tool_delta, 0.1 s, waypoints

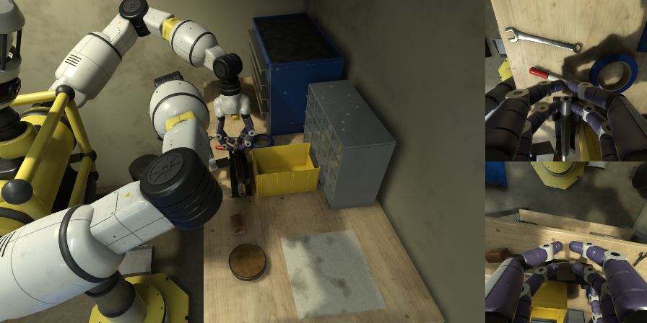R -194 773 837, 16 99 2, -28 2 96, 12, tips 29 -19 233, 29 19 233, -29 27 235, -29 -30 236. L -81 823 1011, 2 99 -14, 100 0 9, 6, tips 29 17 232, 29 -15 231, -29 -24 234, -29 24 234. Camera 883, -4 68 73, 100 6 0

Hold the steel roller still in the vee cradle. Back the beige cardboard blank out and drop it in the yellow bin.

R478484453499503475488t500516493i500477490m500469487r500532487 L500500500501500500494t500497499i500503499m500513495r500487495
